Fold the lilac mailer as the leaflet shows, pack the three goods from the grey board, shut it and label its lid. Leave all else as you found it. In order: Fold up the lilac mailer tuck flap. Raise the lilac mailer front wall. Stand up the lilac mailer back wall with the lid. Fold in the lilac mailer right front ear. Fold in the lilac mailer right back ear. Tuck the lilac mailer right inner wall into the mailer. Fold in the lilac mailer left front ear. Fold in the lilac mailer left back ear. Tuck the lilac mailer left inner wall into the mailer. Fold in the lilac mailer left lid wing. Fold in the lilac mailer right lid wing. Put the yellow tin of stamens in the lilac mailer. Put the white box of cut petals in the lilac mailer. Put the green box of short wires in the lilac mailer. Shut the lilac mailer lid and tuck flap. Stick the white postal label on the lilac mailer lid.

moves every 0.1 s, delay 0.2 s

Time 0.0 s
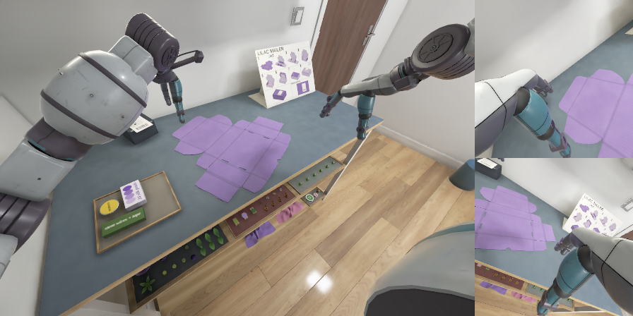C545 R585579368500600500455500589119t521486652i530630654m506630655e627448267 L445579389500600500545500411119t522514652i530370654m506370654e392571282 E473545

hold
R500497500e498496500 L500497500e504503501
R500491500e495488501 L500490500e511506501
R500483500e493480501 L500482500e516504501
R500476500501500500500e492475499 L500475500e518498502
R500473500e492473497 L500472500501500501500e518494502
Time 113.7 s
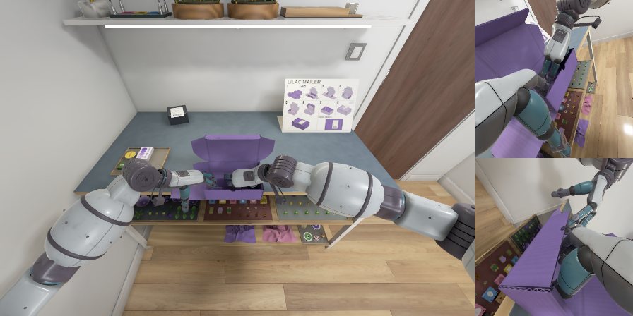C545 R503651366493581559400494496056t521520653i530596654m506596655e632596284 L463648342517599496425511435119t522513652i529369653m505369655e369629243 E500545

L492502508
Rt511504499 L482502512i500502500
L468503514e488491495
L458503514i500502501e484488492
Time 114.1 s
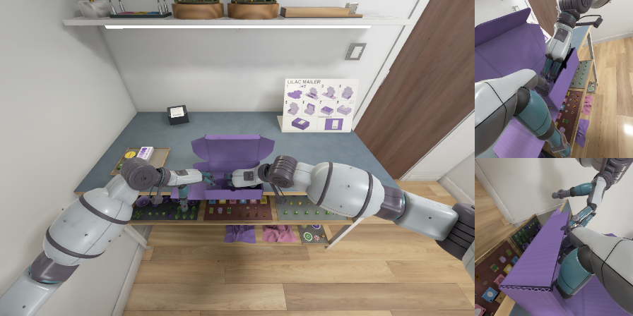C545 R503651366492581558400494496055t521520653i530596655m506596655e632596284 L459648344517598496424511435119t522513652i530370653m505369655e367628243 E500545

L455502517i500500501e484486495
L456502522e488487501
L459503527
L462504530
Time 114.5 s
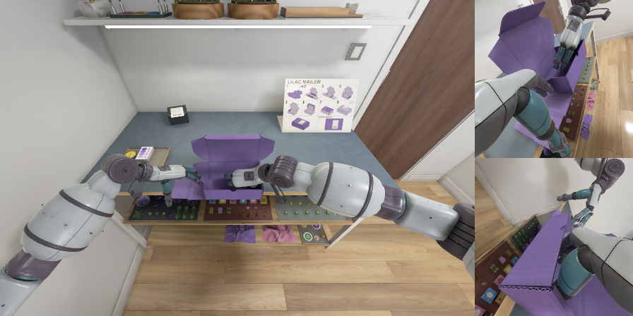C545 R503651366492581558400493495056t521520653i530596655m506596655e632596284 L443648350517598497424511435119t522513652i530370654m505369655e362624241 E500545

Rt511505501 L469503536500500500500
L477503541
L488503546
L500503547
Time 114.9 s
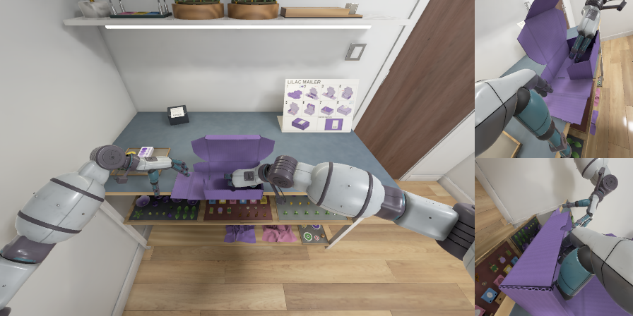C545 R504651366492581558400493496056t521520653i530596655m506596655e632596284 L427649366518598497424512436119t522513652i530371654m505369655e362620250 E500545

Ri504492499 L520504535
Rt510504500 L533505517
L528505491
L517503470
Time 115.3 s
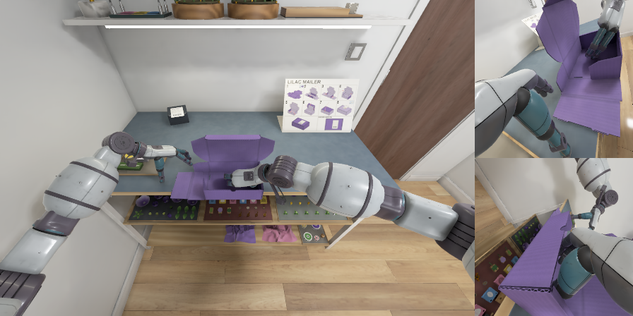C545 R503651366493581558400494496056t521520653i530596654m506596655e632596284 L433650379518598496424511436119t522513652i530371654m505369655e370621263 E500545

Ri503491500 L514502461
L519502463
L528503471
L536503481
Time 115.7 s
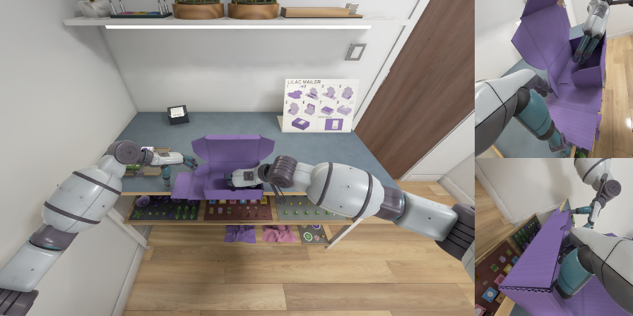C545 R504651366493581559400494496056t521520653i530596654m506596655e632596284 L441650364517598497425511435119t522513652i530370653m505369655e366623252 E500545

Rt509504500 L541502493
L540502504i501499500e522514515
L533502511
L522502514
